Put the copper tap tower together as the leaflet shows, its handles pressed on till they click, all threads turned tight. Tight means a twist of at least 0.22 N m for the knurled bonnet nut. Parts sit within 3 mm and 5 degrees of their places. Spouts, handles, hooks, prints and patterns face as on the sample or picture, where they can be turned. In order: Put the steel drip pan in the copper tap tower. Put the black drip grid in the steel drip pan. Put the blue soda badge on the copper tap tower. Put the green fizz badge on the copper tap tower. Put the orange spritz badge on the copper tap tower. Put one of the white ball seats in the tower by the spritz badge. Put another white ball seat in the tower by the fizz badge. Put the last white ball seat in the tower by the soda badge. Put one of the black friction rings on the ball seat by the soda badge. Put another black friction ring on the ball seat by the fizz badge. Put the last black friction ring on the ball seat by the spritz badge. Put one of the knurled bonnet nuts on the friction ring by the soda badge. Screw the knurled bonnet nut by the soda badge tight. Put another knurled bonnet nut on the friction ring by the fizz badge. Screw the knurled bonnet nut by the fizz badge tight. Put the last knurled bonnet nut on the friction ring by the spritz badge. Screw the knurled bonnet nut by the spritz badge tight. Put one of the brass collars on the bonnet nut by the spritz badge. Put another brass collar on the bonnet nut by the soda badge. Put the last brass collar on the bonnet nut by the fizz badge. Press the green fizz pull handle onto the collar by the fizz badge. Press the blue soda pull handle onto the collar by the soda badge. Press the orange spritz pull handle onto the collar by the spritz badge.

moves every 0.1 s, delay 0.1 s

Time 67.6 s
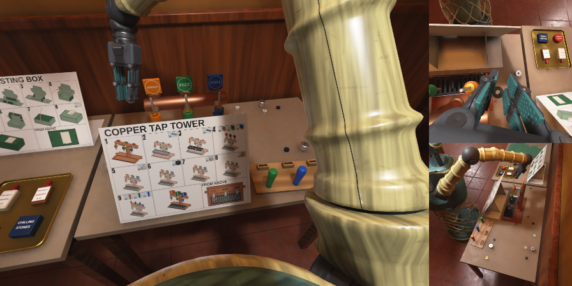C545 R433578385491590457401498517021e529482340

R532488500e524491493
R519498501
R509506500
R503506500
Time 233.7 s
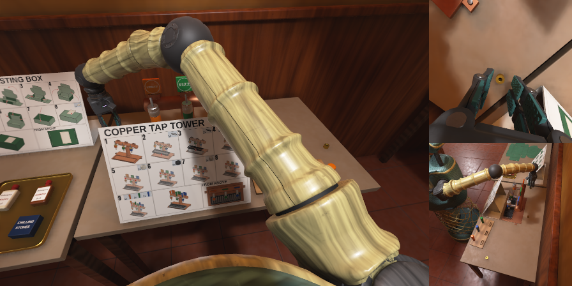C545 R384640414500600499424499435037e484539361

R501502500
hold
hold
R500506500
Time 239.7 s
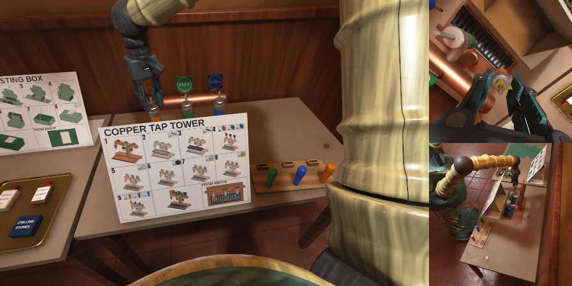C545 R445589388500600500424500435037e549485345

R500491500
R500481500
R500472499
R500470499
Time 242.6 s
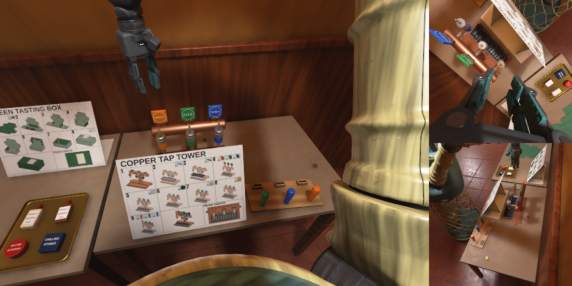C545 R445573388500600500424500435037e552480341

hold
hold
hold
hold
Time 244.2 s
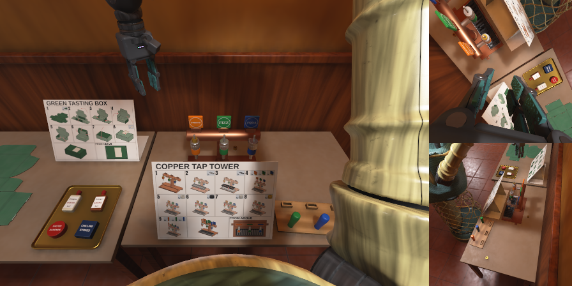C544 R445574388500600500424500435037e551481341

hold
hold
hold
hold
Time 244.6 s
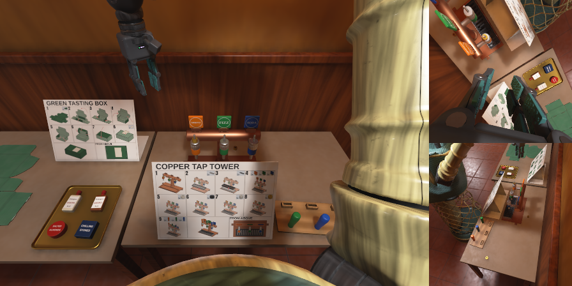C545 R445574388500600500424500435037e551481341

R499500500
hold
R502501501500501500500
R507506505500505500500
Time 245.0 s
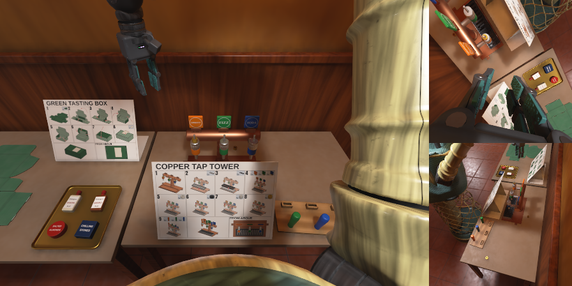C545 R445574388500600500424500435037e552481341

R513512510499509500500
R520517515499513500500
R525520518499517500500
R527522519499518499500e510505505
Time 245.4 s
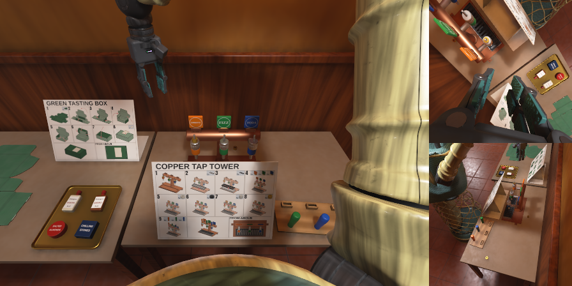C545 R452580393500600498414499448037e555482342

R527523519499518499500e509506506
R527524520499518499500e507505505
R526523520499518499500e506505504
R526522519500518499500e505506505
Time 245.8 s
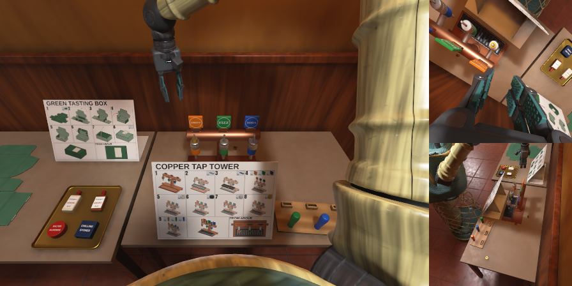C545 R464591402500600496404499474037e558485345

R526523518500518499500
R526524518499519499500
R525524518499518499500
R525525518500518499500
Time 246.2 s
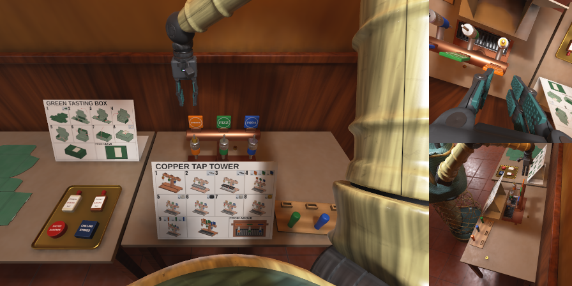C545 R475601410500600495400501502037e560487347

R525526517500518498500e502509508
R524526516499518498500
R523527516499518499500
R522528515500518499500
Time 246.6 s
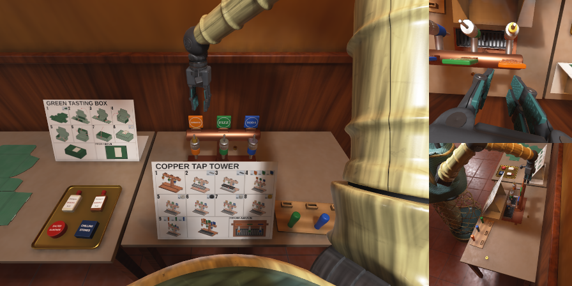C545 R486612418501600493404503529037e560492351

R523528514500518499500
R522529514500518499500
R522531513500518498500e498513511
R521531512500518498500
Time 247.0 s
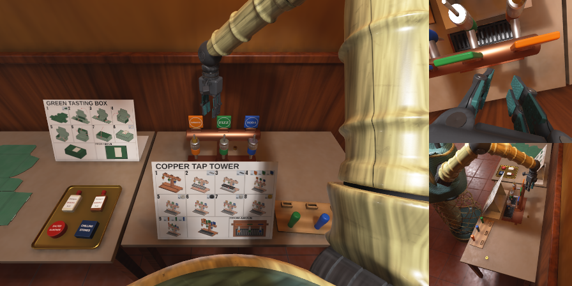C545 R496626424500600492416505554037e559497355

R521531511500518499500
R522531510501518499500
R522533509501518499500
R522534508501518499500e497515511
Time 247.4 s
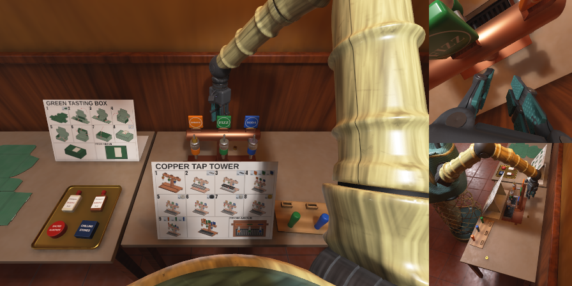C545 R506640429500600492434506575037e557503360

R522536507501518499500e497516511
R522536506502519499500e495515511
R523538504503518499500e494515511
R523540502504518499500e494516510
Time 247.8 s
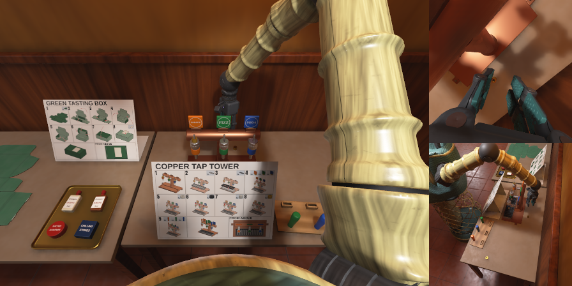C545 R515656432500600494458505590037e555510365

R521542500504516499500e493518511
R518540500504513499500e493519511
R513534499503510500500
R506525498
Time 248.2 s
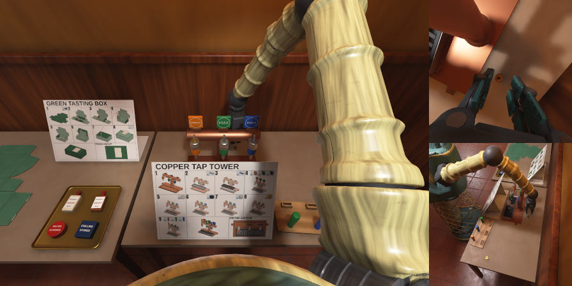C545 R524674433500600499479501598037e553518370

R502515499
hold
hold
hold
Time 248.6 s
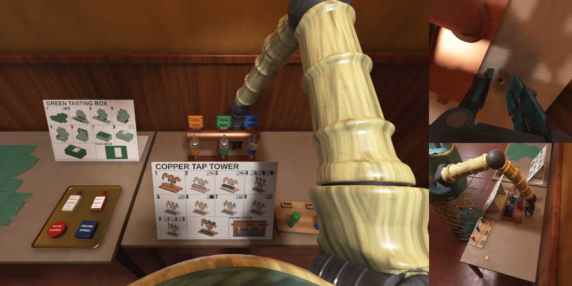C545 R525680433499600500481500598037e553521371

hold
R499507500
R499514500500501499500
R500515499
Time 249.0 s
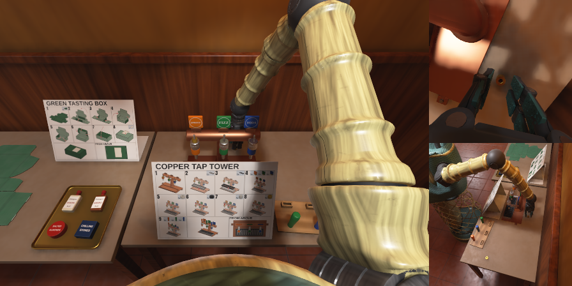C545 R525682433499600500481500598037e551523373

R499512500
hold
R500502499
hold
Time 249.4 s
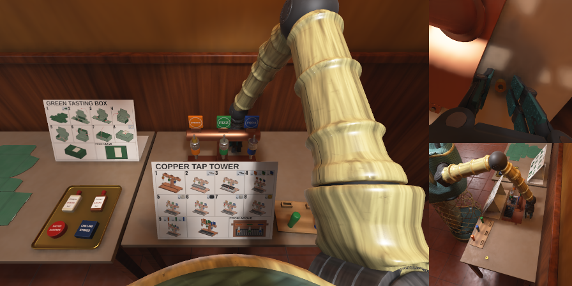C545 R525686433500600500482500598037e550526373

R500499500500500500463
R500499500
hold
hold
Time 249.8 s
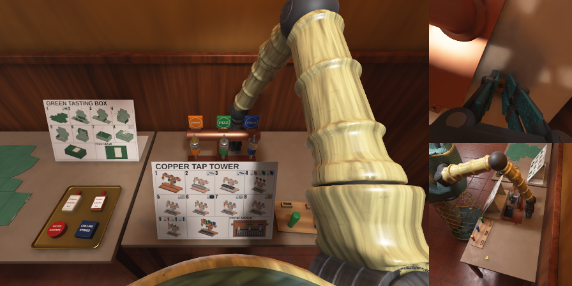C545 R525686433500600500482500598017e550526373

hold
hold
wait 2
R500488499
R499475499
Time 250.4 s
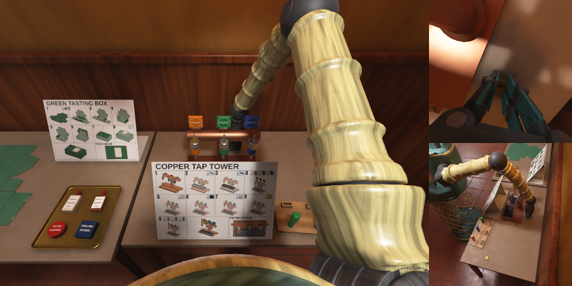C545 R525686432500600500482500598017e550524373

R498460499500498500500e510473486
R498450498499496500500e514467482
R499445496498495500500e515465479
R498445495498493500500e516466478
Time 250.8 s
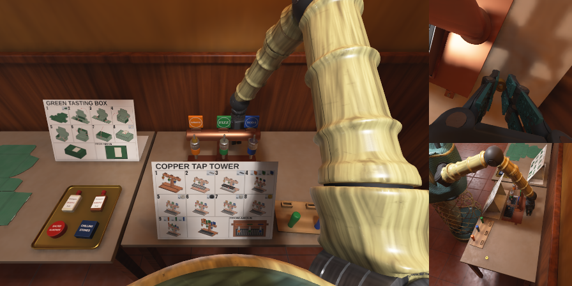C545 R525667432500600499478501598017e555510365

R497445493499492500500e516467477
R497445492499491500500
R497445490499490500500
R498446488499490500500e517470472
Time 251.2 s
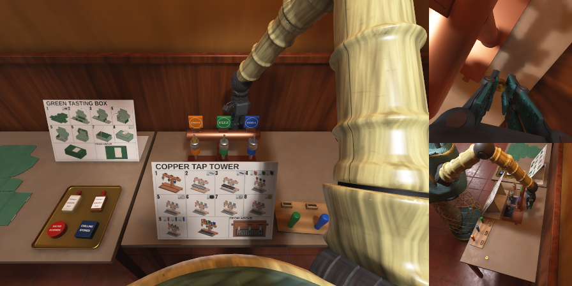C545 R524644429500600498466502594017e562496354

R498446486499489500500e520472471
R500447483500488500500e521473469
R501450478500488500500e522473467
R503455471500487500500
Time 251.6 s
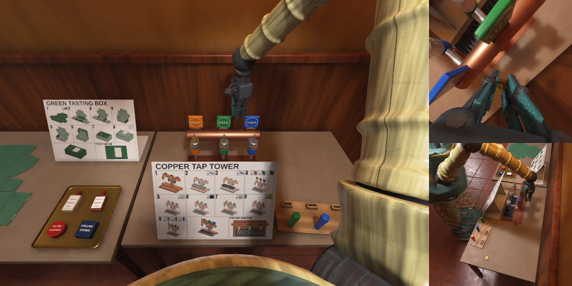C545 R524620422500600499451501587017e571483340

R508466463500486500500
R513478456500486500500e529481465
R516492451500487500500e530486468
R518504450500487500500e526490471
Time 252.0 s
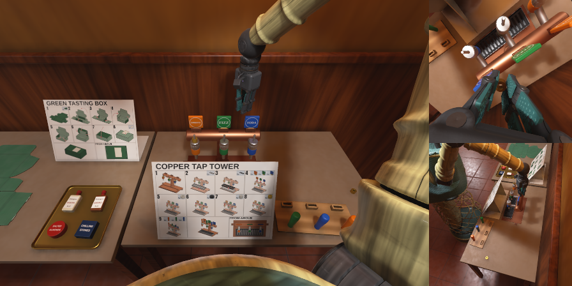C545 R528607406500600500434500575017e583474325

R516513454500489500500e520494478
R514516461499491499500e514496485
R509516476499494499500e506499495
R504515489e501502503
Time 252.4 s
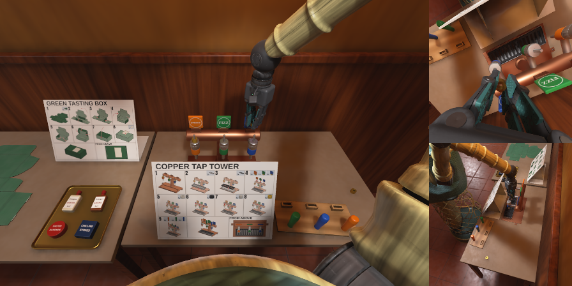C544 R535612388500600500423500564017e590472318

R500509497e499502504
R499503499500500500500e499500501
hold
hold
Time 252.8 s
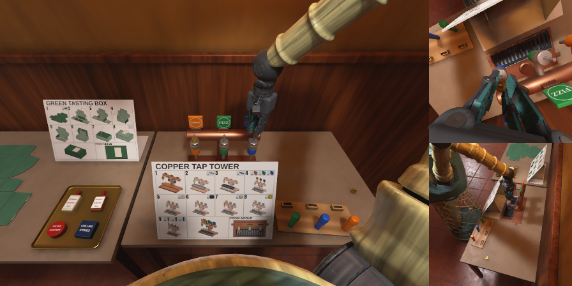C545 R536616386500600500423500564017e589473319

R500503501
R500506501
R500508500
R500509499
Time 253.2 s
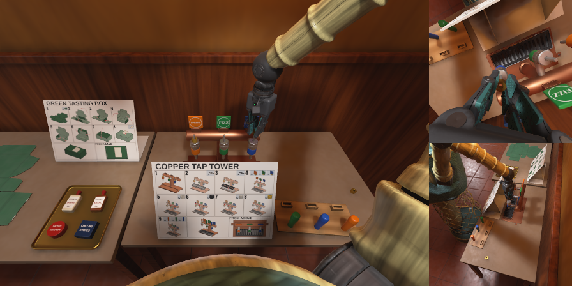C545 R536617386500600500423500564017e588473320

R500514499
R500518499
R500517500
R500513500
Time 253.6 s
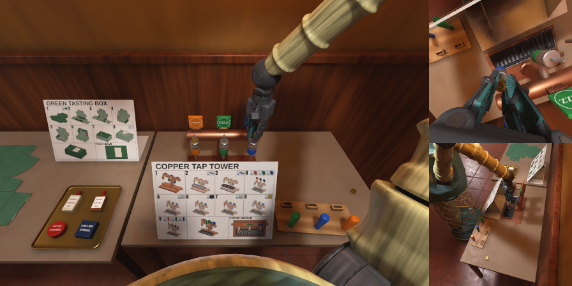C545 R536624386500600500423500564017e585475325

R500506499e501504505
Re503502501
hold
hold
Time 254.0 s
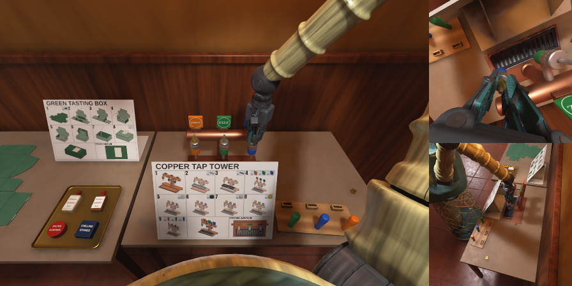C545 R536626386500600500423500564017e585476326

R499500499500500500520
hold
hold
hold
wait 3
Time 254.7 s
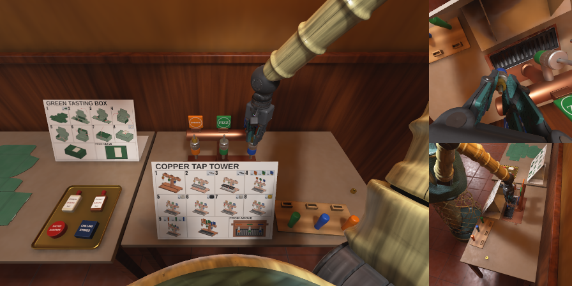C545 R536627386500600500423500564036e585476326

hold
hold
hold
R500491500
R500481500
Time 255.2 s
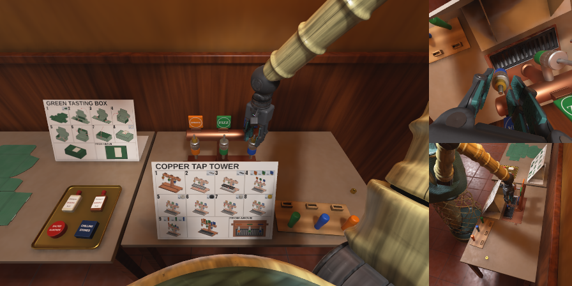C545 R536625386500600500423500564037e586475325

R499469499
R499462499e515490475
R499462499e515492476
R500468500e511493480
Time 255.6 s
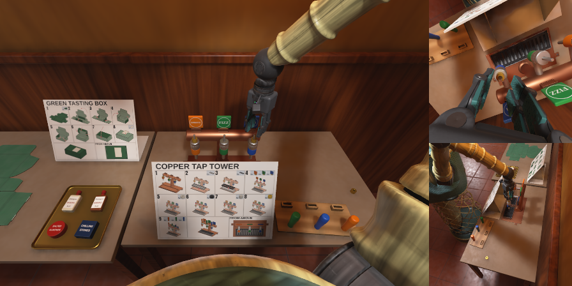C544 R536610386500600500423500564037e591471315

R500476500e507495486
R499485500
R499493500
hold
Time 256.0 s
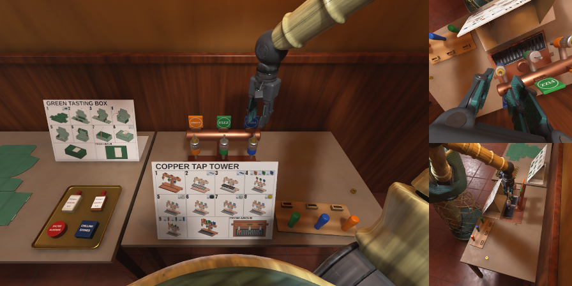C545 R536603386500600500423500564037e593470311

R500500500
hold
hold
B493500494
B481500485
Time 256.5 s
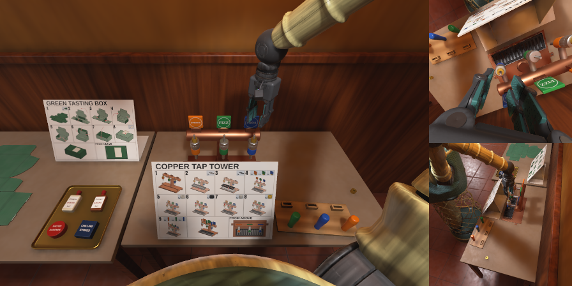C545 R536603386500600500423500564037e594470310

B469501472
R503497495 B458502459
B448503453
B441503450
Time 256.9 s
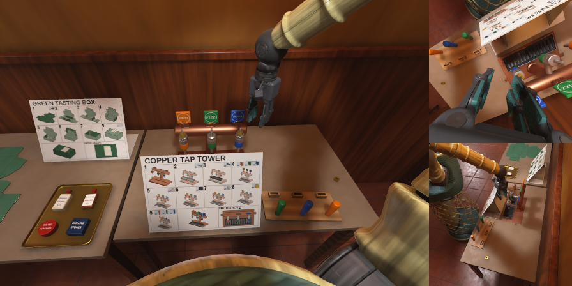C545 R536603386500600500423500564037e596470306

B438504448
B438504447
R500499499 B440504452
B445503458
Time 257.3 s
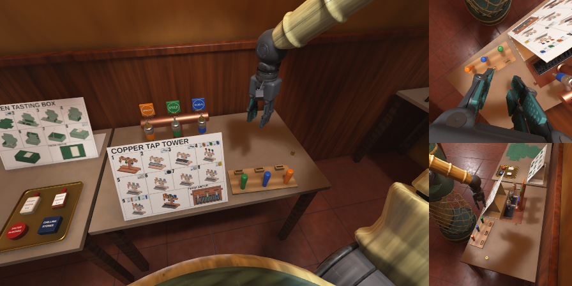C544 R536603386500600500423500564037e596470307

B454502465
R497500501 B465502473
B477501482
R497501502
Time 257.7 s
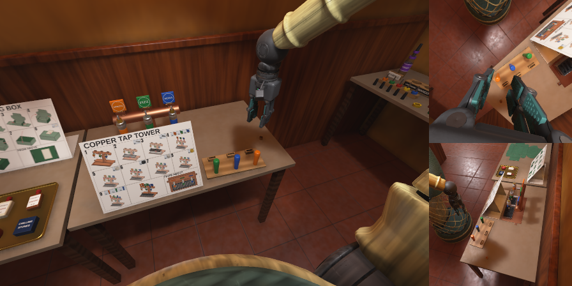C544 R536603386500600500423500564037e594470310

hold
hold
hold
hold
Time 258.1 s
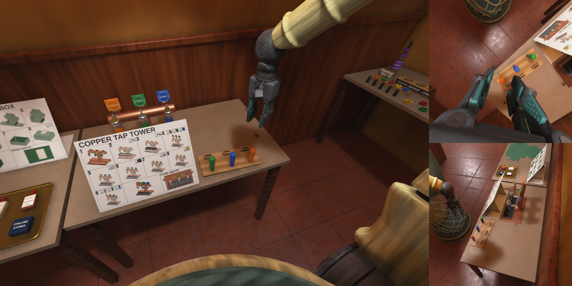C545 R536603386500600500423500564037e593470310

hold
hold
hold
hold
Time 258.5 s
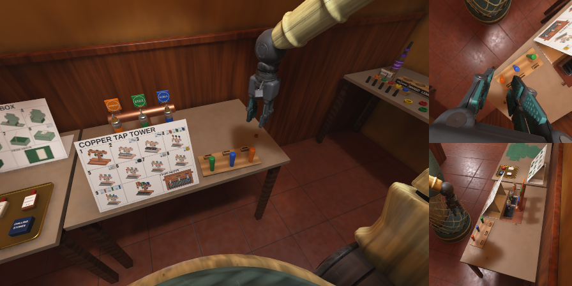C545 R536603386500600500423500564037e593470311

R502507507500498500500
R505516517500496500500
R508526528500495500500
R511532535500493500500e504525536
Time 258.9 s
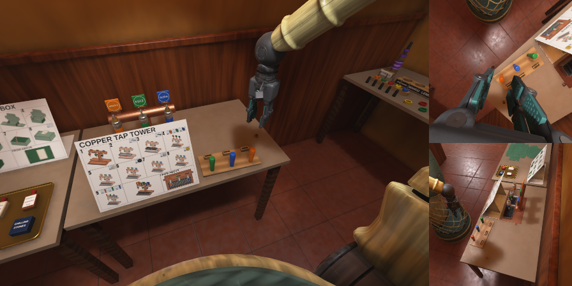C545 R538608391500600500420500561037e593474319

R512535538500492500500e506529539
R512536539501492500500e505531538
R512536539501492500500e503531536
R512536538501492500500e503533535
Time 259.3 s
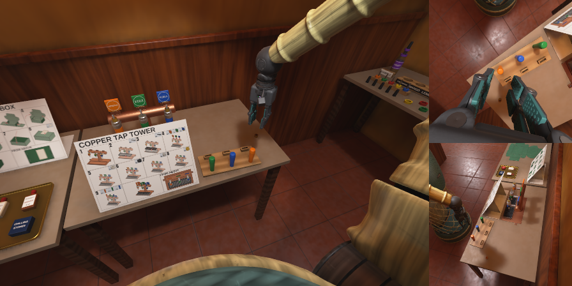C545 R542623408500600499414500551037e595488335

R512535539501492500500e503534533
R512536539501492500500e502536532
R511536539501492500500e502537531
R511536539501492500500e501538529
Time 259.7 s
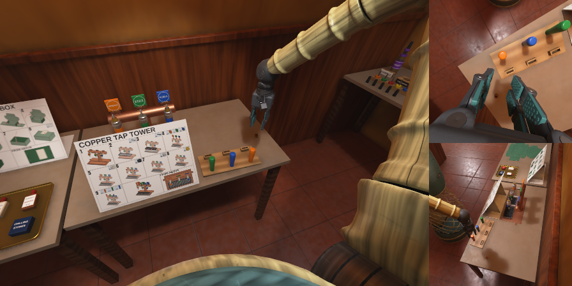C545 R548639425500600499408500540037e596504350

R512536539501492500500e500539527
R512536538501492500500e499540526
R511536538501492500500e497540525
R511537538501492500500e496542524
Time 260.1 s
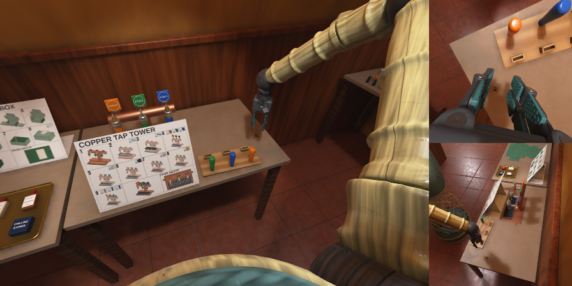C545 R553655441500600499404501529037e595522362

R510536535502493500500
R509535530502494500500
R506531522501495500500
R503526514501497500500
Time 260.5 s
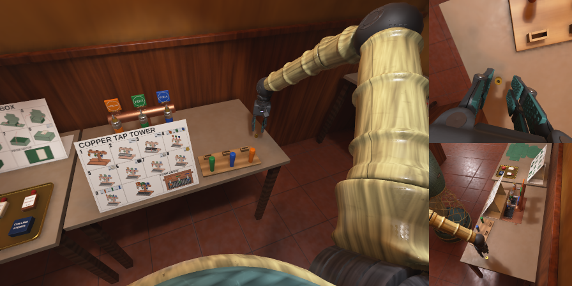C545 R557672456500600499402500519037e592538370

R501518507
R500511502501499500500
R499505500
hold
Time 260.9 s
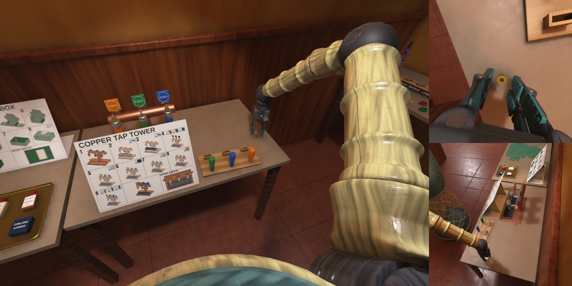C545 R558679458500600499401500517037e590543372

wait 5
R499499499
hold
hold
hold
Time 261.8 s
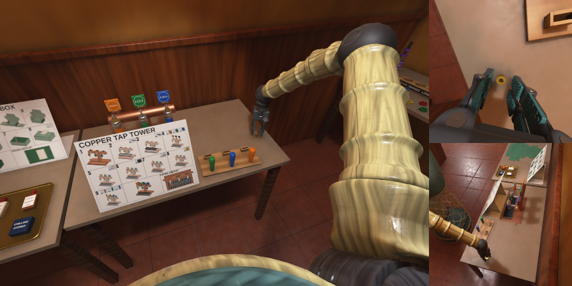C545 R558679458500600500401500517037e590543372

R499506499
R499513499500500501500e502511502
R499515500e502512502
R500513500e498509503
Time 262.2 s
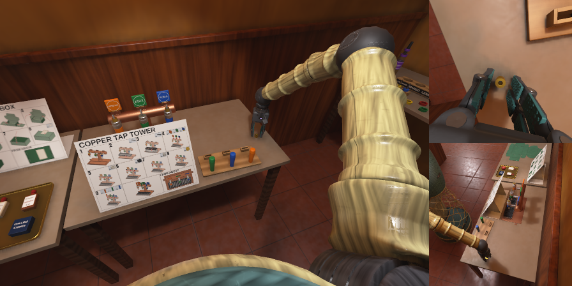C545 R558684458499600500401499517037e590546373

R499506500e498504502
Re500501500
hold
R500500499500500500463
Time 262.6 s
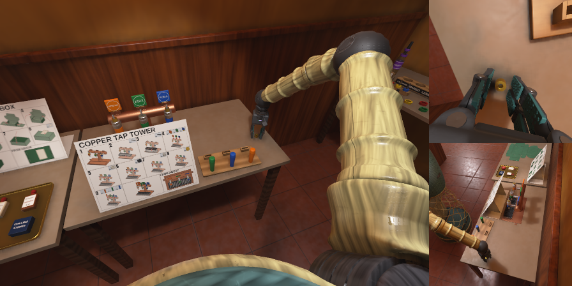C545 R558685458499600500401499517037e590547374

hold
hold
hold
hold
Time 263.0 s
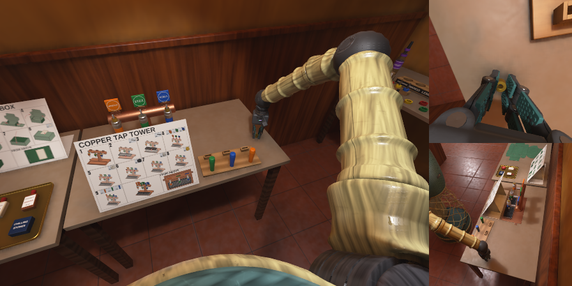C545 R558686458499600500401499517016e590547374

hold
R499490500
R497479499
R491468497500499500500e505480492
